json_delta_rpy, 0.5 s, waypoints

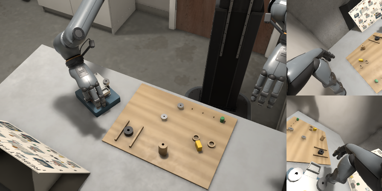R 516 -493 129, 12 12 -98, 71 68 18, 65, tips 18 11 124, 28 93 125, 6 92 125, -13 40 67. L 523 61 315, 0 0 -100, -93 36 0, 96, tips 17 13 122, 29 -106 123, 6 -107 125, -18 -107 121. Base. Camera 1204 -132 1038, -62 -16 -77, -21 98 -3

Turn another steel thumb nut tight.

{"right": {"position": {"x": -25.3, "y": -13.6, "z": 1.5}, "rotation": {"roll": -0.2, "pitch": 0.0, "yaw": 0.3}, "grip": 0.84, "thumb": {"thumb_x": -4.1, "thumb_y": -15.3, "thumb_z": -0.9}, "index": {"index_x": -0.3, "index_y": 0.3, "index_z": 0.2}, "middle": {"middle_x": 0.0, "middle_y": -0.3, "middle_z": 0.2}, "ring": {"ring_x": -0.1, "ring_y": 0.1, "ring_z": -0.4}}, "left": {"position": {"x": -1.5, "y": -0.6, "z": 1.1}, "rotation": {"roll": 0.0, "pitch": -0.1, "yaw": 0.1}}, "base": {"forward": -0.1, "left": 0.0, "turn_left": -0.2}}
